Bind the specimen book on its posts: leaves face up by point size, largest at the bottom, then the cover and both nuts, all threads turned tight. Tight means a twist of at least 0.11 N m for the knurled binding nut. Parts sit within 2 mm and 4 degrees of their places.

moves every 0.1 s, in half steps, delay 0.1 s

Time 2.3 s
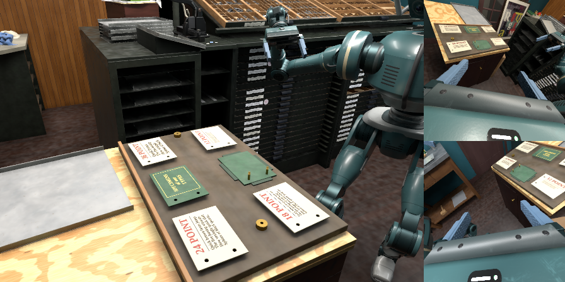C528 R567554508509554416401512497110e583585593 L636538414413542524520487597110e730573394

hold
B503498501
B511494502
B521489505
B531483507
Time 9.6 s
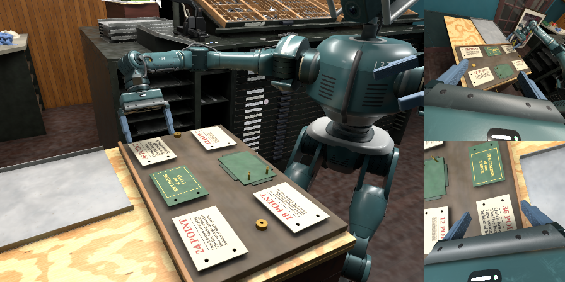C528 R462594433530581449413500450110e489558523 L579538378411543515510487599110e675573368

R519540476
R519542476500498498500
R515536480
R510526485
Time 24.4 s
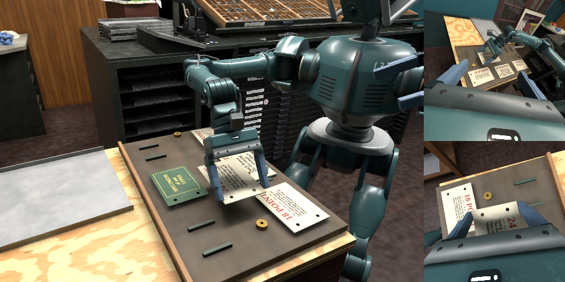C528 R522596379525583449410500456099e491558480 L579538378411542515510487599110e675573368

R542508608
R538512594504498501500
R527516568
R517516541
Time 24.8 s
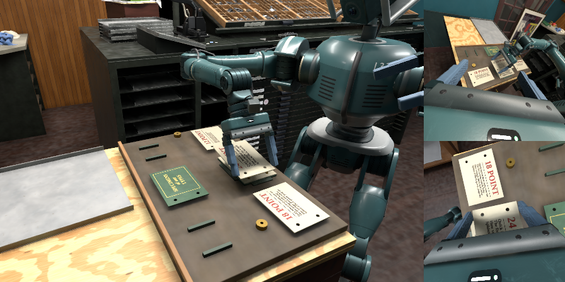C528 R531597403524585453411500454099e487558497 L579538378411542515510487599110e675573367

R509514521
R503508510502500500500
R501504504
hold
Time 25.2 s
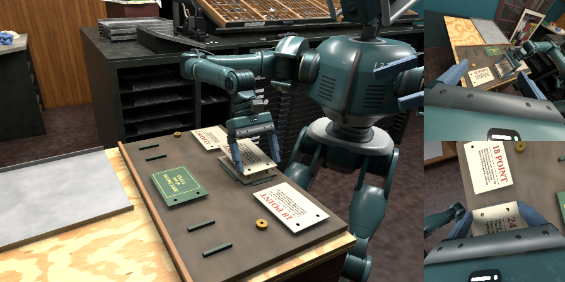C528 R534600409524586454411500454099e487559502 L579538378411542515510487599110e675573367

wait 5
R500502500
R500504500
R502508500
R502510498
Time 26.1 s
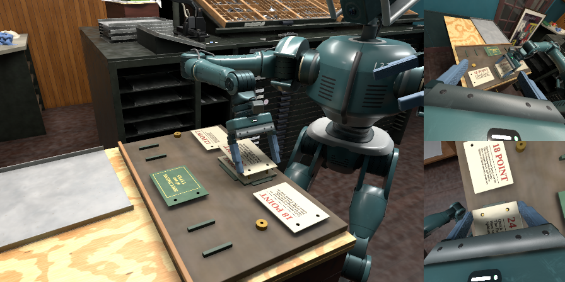C528 R534601409524586454411500454099e487559502 L579538378411542515510487599110e675573367

R500512498
R500514500498500498500
R500512502493500495500
R498510502487500494500
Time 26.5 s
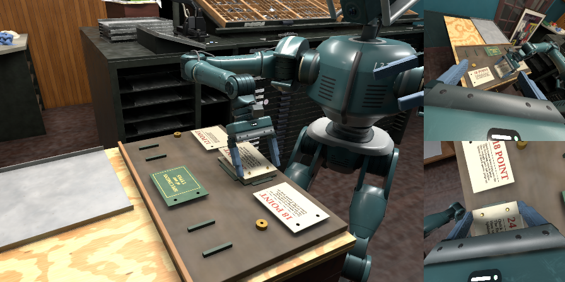C528 R534603409524585454411501454099e487560502 L579538378411542515510487599110e675573367

R498508502487500494500
R500506502491500495500
hold
hold
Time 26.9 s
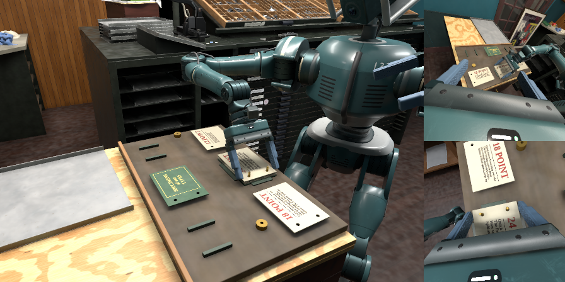C528 R534605409528580447411501454099e487562507 L579538378411542515510487599110e675573368

hold
R500500500500500500511
hold
hold
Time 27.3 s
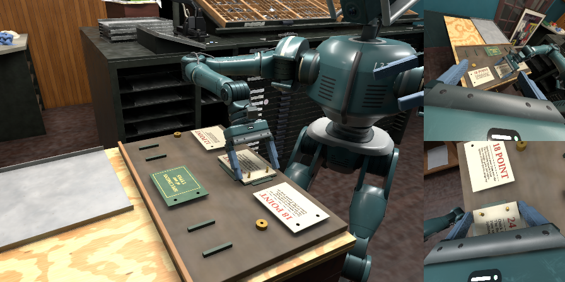C528 R534605409528580446411501454106e487562508 L579538378411543515510487599110e675573367

hold
R500488500
R500466500
R508450485e499474478
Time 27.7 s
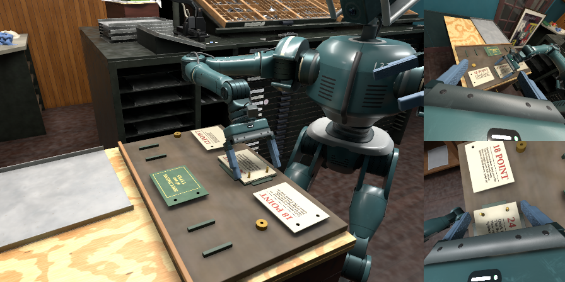C528 R534603409528580447411501454110e487562508 L579538378411543515510487599110e675573367

R522444458e499472445
R534456428502498500500e506484408
R547476403502496502500e513492385
R552496396
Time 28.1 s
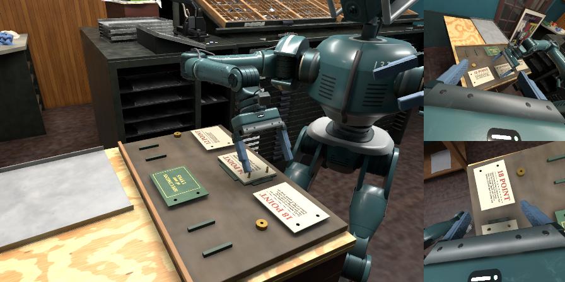C528 R539593398529580448412501453110e487558496 L579538378411543515510487599110e675573368

R550506398500498502500
R539510414
R528512441500498500500
R517510466
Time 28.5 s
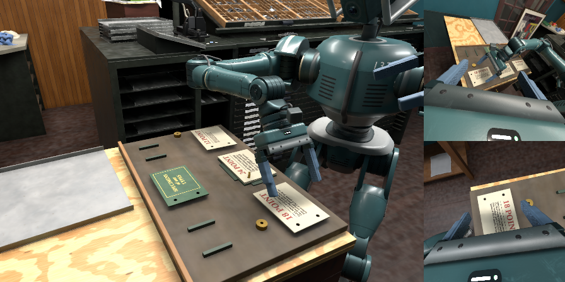C528 R549594378529581449412500452110e494557472 L579539377411543515510487599110e675573368

R509508481
R503504490
hold
hold
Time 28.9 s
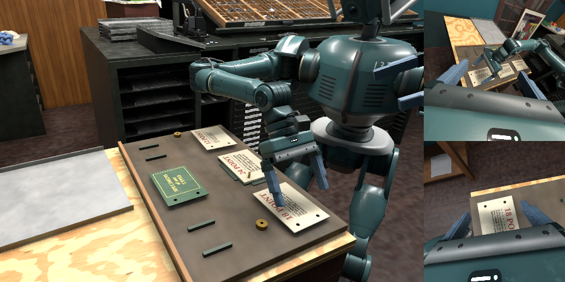C528 R551596374529581449413500451110e497558467 L579538378411543515510487599110e675573368

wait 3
R506520489
R513540479500498500500
R515544476
R511536479
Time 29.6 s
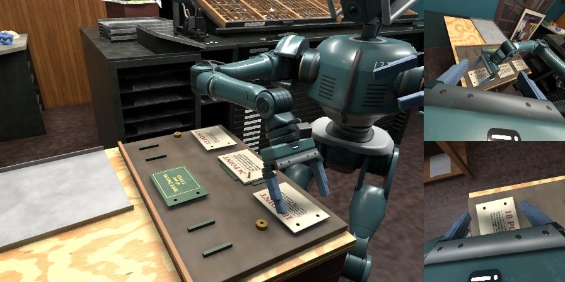C528 R552600372529581449413500451110e498560465 L579539378411543515510487599110e675573368

R508524487
R503514492
hold
hold
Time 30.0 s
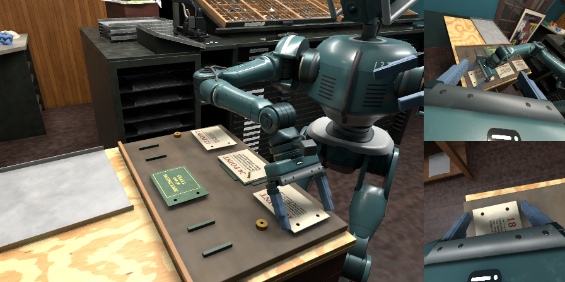C528 R554606368530581449413500450110e500563462 L579538378411543515510487599110e675573368

hold
R500500500500500500486
hold
hold
hold
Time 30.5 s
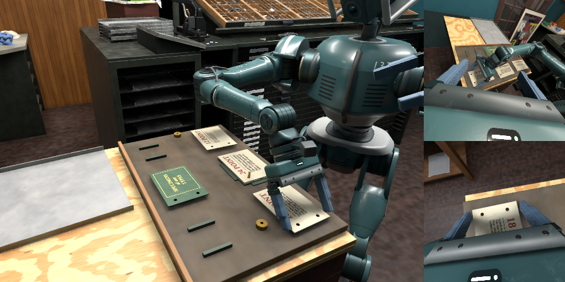C528 R554606368530581449413500450101e500563462 L579538378411542515510487599110e675573368

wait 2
R500490502500500500494
R499470504
R492456517
R480454542502500502500
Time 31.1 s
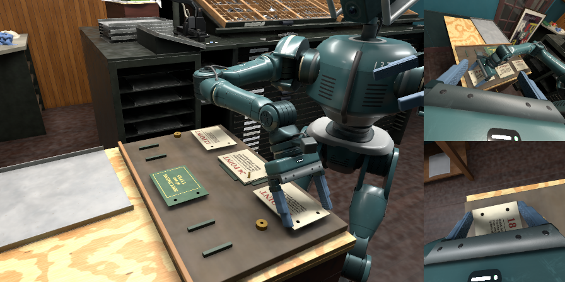C528 R554603369529581449413500451099e500562462 L579539377411543515510487599110e675573368

R465464568506502503500e466468556
R456484589510504503500e462476576
R451500598511504506500
R449504600511502506500
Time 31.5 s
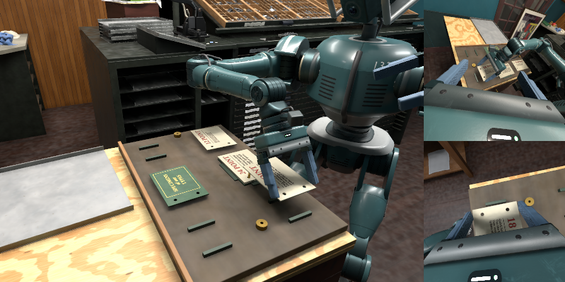C528 R547596382527583451412500452099e493556474 L579538378411542515510487599110e675573368

R453506595510502503500
R459512585508502503500
R467516564
R479516540
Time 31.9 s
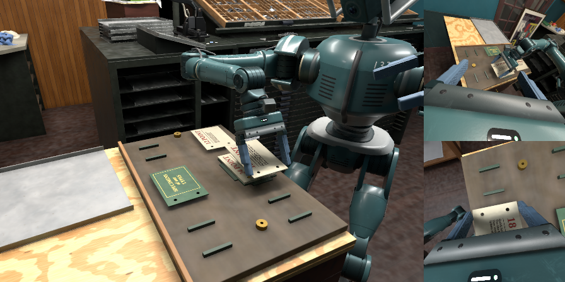C528 R537597403523587456411500454099e487556493 L579538378411542515510487599110e675573368

R489514521
R494512511
hold
hold
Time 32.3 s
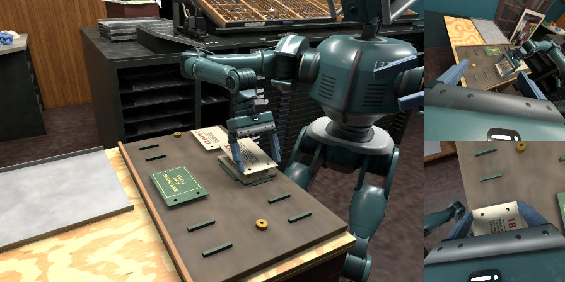C528 R534600409523587457411500454099e487558500 L579538378411542515510487599110e675573368

R500500500
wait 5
R502504500
R502506500502498500500
R502510500
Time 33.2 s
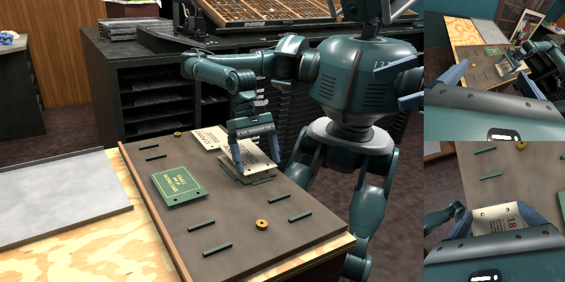C528 R534601409523587457411500454099e487558500 L579538378411543515510487599110e675573368

R502512500
R502512500
R500512500498500500500
R498512502489500494500
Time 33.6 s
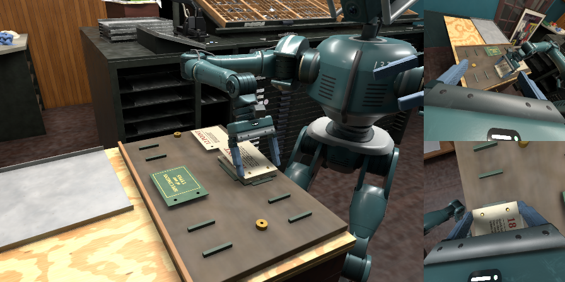C528 R534603409523587457412501453099e487559500 L579538378411543515510487599110e675573368

R497510504481500489500
hold
R500500500496500497500
hold
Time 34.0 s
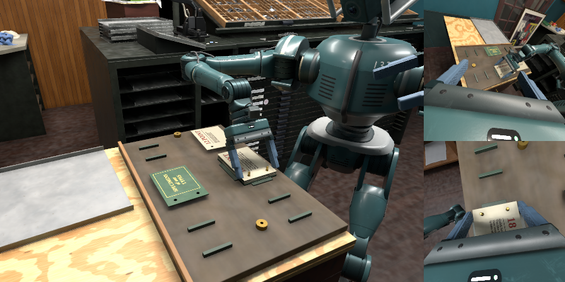C528 R534605410528582450412501453099e487561506 L579538378411543515510487599110e675573368

hold
R500500500500500500511
hold
hold
hold
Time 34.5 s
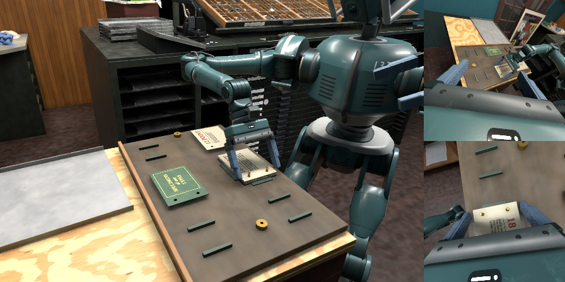C528 R534605410528582449412501453110e487561506 L579538378411543515510487599110e675573368

R500496500
R500478500
R497458506
R486448528
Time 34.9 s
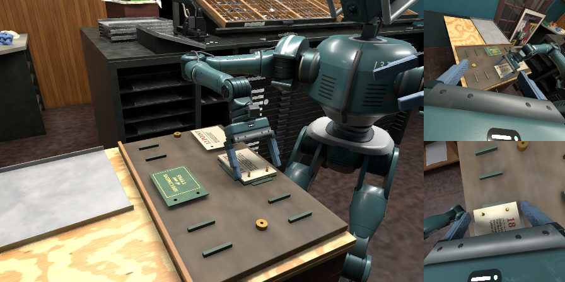C528 R534603410528582449412501453110e487561506 L579538378411543515510487599110e675573368

R471448553500502500500
R453466581502504502500
R443486599502504502500
R442498605502504502500
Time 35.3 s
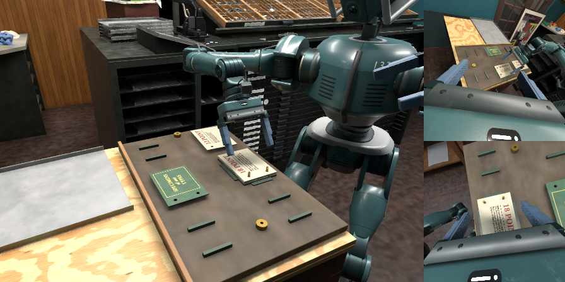C528 R527593421526582449411500454110e488557519 L579539377411542515510487599110e675573368

R442504607504506503500
R442510601
R448516592504504501500
R461516569e546498565
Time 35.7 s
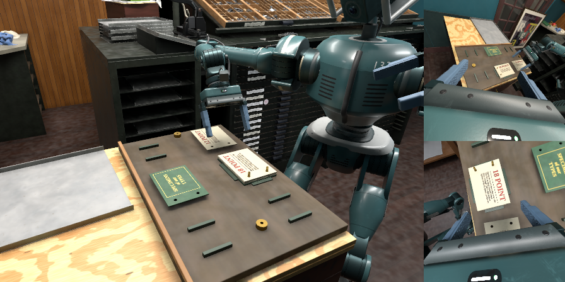C528 R515593444523583449409499457110e499555547 L579538378411542515510487599110e675573368

R476512543e529504540
R487508522
R492506513
hold
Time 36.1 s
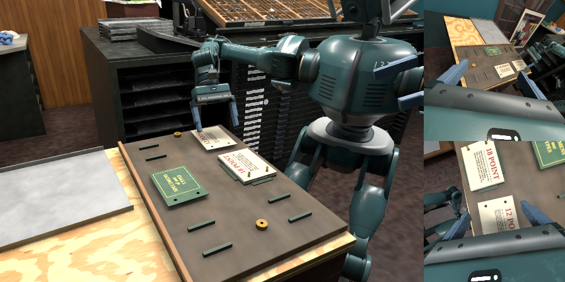C528 R508595455523583450409500459110e507555557 L579538378411542515510487599110e675573368

hold
hold
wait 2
R503512490
R507524481
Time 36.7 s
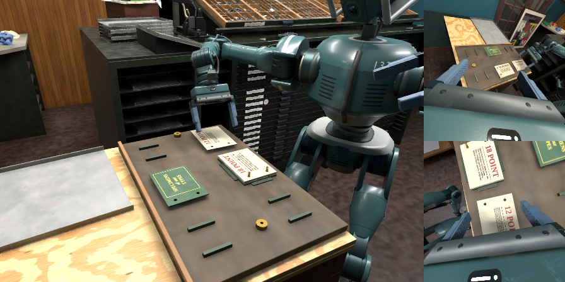C528 R508596455523584450409500459110e507555557 L579538378411543515510487599110e675573368

R509532475
R509534475502500500500
R509530481
R504520486
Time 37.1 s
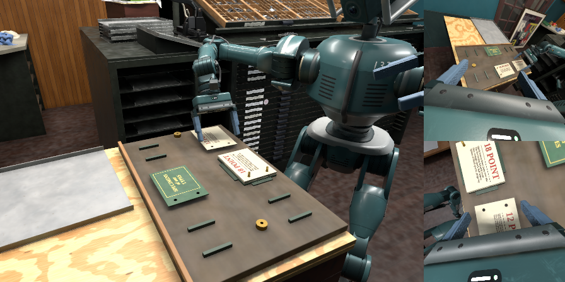C528 R510602450523584451409500459110e503555553 L579538378411543515510487599110e675573368

R503512492
R503506496
R500504498
hold
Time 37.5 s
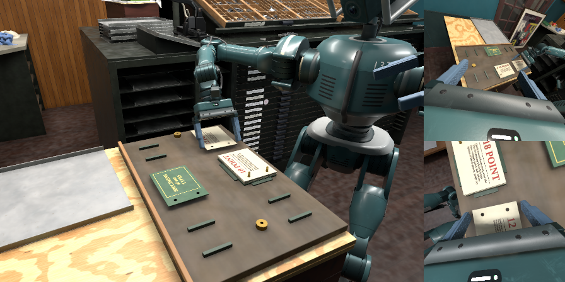C528 R511606448523584451409501459110e502555551 L579538378411543515510487599110e675573368

hold
hold
R500498500500500500486
hold
hold
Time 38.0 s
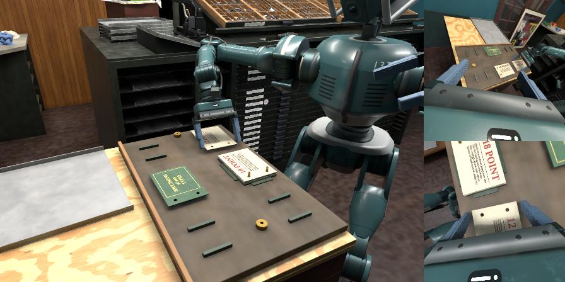C528 R511606448523584451409501459107e501555550 L579538378411543515510487599110e675573368

hold
R500490500
R502472498500500500494
R510458483
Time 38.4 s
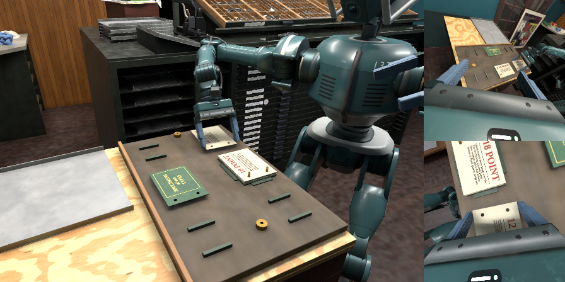C528 R511605448523584451409501459100e501555550 L579538378411543515510487599110e675573368

R526454457502500500500
R539466433506498501500
R549486416508496503500
R555498406507494505500e449502366
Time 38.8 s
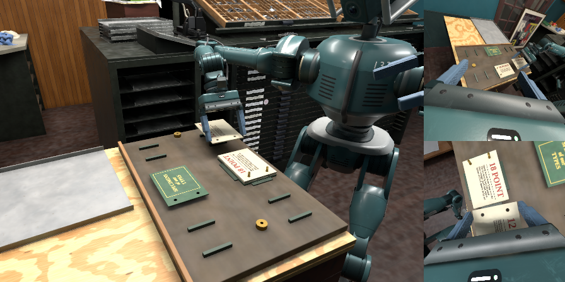C528 R516596440523585453409501458099e495556540 L579538378411543515510487599110e675573368

R555500404509494505500e462498360
R550504412507496505500e477496370
R547510421506498503500e491500388
R536514438e499500415
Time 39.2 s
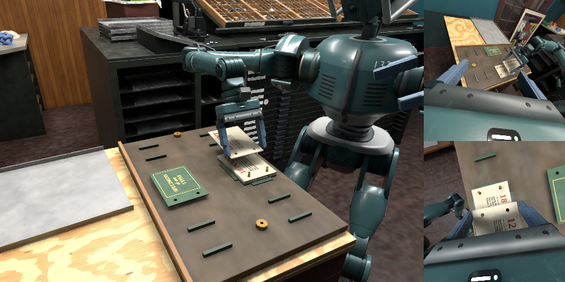C528 R527596419521589460411501455099e487556510 L579539377411543515510487599110e675573368

R523516461
R513512479
R505508491
R503506496
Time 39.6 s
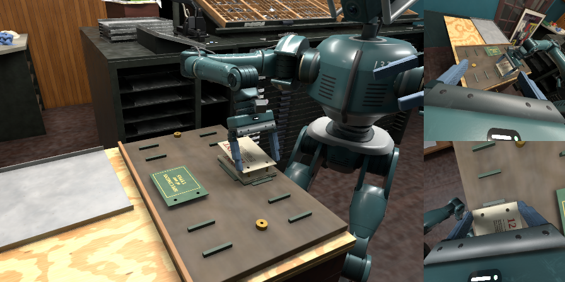C528 R533600410521590461411501454099e487557498 L579538378411543515510487599110e675573368

hold
R500500500
hold
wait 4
R500504500502498502500
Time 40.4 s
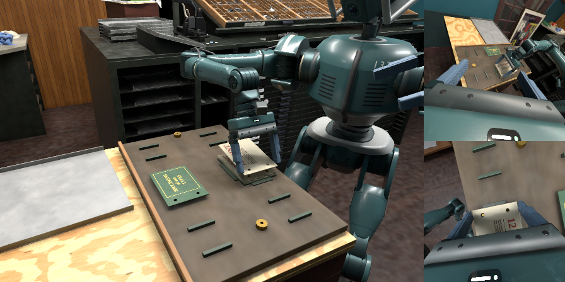C528 R534600409521590461411501454099e487557497 L579538378411543515510487599110e675573368

R502506502
R502508500500498500500
R502510500
R500512500
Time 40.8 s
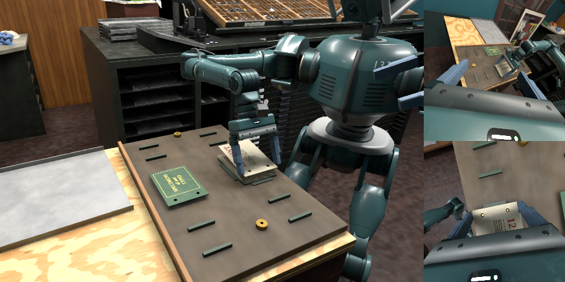C528 R534602409521590462412500453099e487557497 L579538378411543515510487599110e675573368

R500512500498500500500
R500510502491500495500
R498506502483500490500
R498502502485500492500
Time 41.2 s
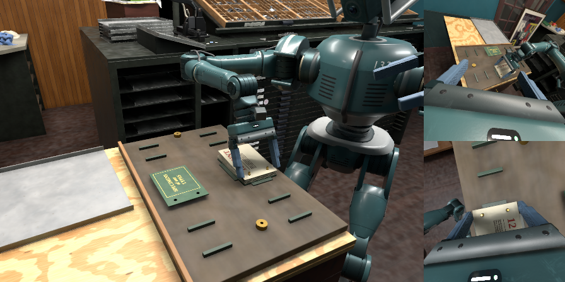C528 R534604409523587457412501453099e487559499 L579538377411542515510487599110e675573368

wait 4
R500500500500500500511
hold
hold
hold
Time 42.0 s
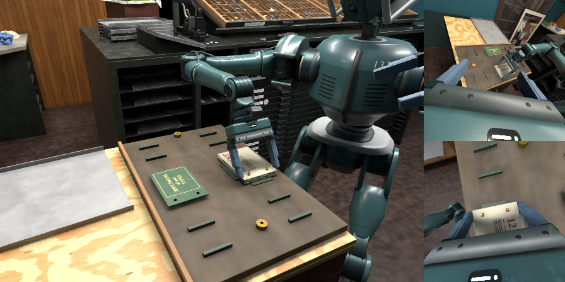C528 R534604409525585453412501453099e487560503 L579538378411543515510487599110e675573368

hold
hold
hold
hold
R500490500
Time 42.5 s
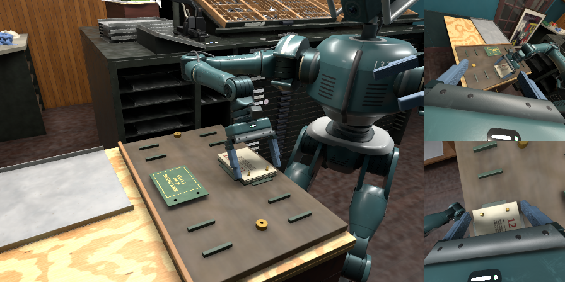C528 R534604409525585453412501453110e487560503 L579538378411543515510487599110e675573368

R500470500
R489452494
R463446487
R432452477498500500500
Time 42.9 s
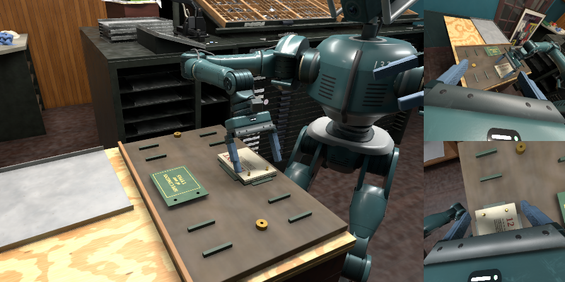C528 R533598409525585453412500453110e487558503 L579538378411542515510487599110e675573368

R407472468496500499500
R392490462494500497500
R388500459494500497500
R390508461494500499500
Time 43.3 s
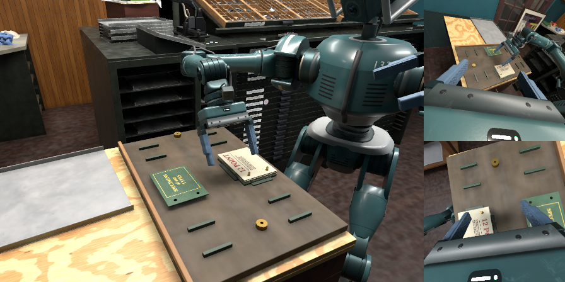C528 R514591402527583451412500453110e487558503 L579538378411542515510487599110e675573368

R398514464494500499500e501504474
R415516471496500499500
R442514480
R465512487
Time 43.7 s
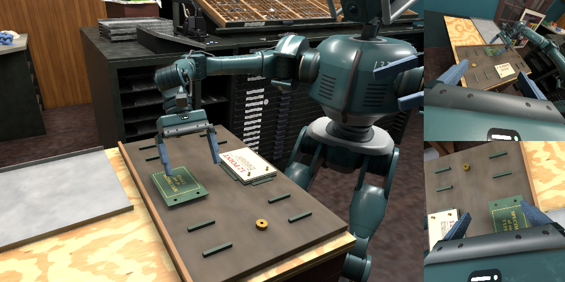C528 R492594394528581448412500452110e487559497 L579539378411543515510487599110e675573368

R481508493
R490504497498500500500
hold
hold
